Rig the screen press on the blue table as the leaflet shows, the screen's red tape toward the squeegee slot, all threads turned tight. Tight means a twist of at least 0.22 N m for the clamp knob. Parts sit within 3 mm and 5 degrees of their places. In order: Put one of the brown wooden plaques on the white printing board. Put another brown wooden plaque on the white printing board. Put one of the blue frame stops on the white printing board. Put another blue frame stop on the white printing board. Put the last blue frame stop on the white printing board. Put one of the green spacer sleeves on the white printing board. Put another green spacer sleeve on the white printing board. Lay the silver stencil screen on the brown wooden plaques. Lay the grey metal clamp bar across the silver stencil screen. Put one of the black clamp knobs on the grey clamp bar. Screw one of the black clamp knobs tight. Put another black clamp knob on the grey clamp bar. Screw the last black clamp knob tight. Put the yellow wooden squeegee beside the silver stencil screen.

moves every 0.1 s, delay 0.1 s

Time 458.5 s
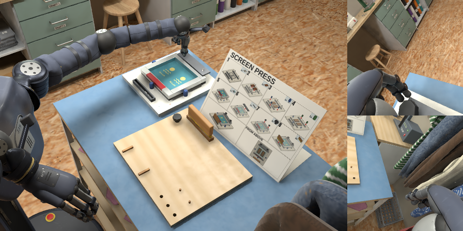C547 R440685354500600500599500484096t515488623i521606624m504606625r487607622l472604602e395668286 L515748585501600500509500400041t515481625i524426625m506425625r490460566l478461559e442702530

hold
hold
hold
hold
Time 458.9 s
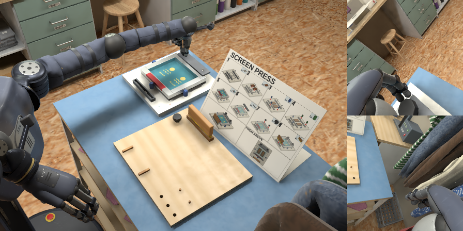C547 R440685354500600500599500484096t515488623i521606624m504606625r487607622l472604602e395668286 L514748585500600500520500402041t515481625i524426625m506425625r490460566l479461560e445701528

L501500499500499500500
Lt500491500i500509500m500509500
Lt500487500i500512500m500512500
Lt500487500i500512500m500513500
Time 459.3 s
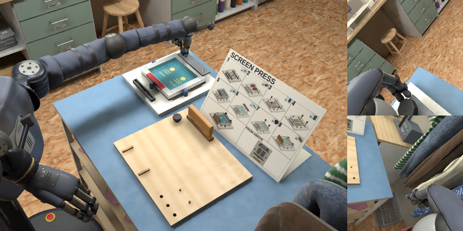C547 R441685354500600500599500484096t515488623i521606624m504606625r487607622l472604602e395668286 L515748585500600500521500402038t515480625i524427626m506427626r490460566l479461560e445701527

Lt500495498i499503499m500503498
Lt502481493i498508496m499508495r500500497l500500498
Lt503468487i498514494m499513492
L500500500500508500500t504466486i498517494m499516493r500500497l500500497
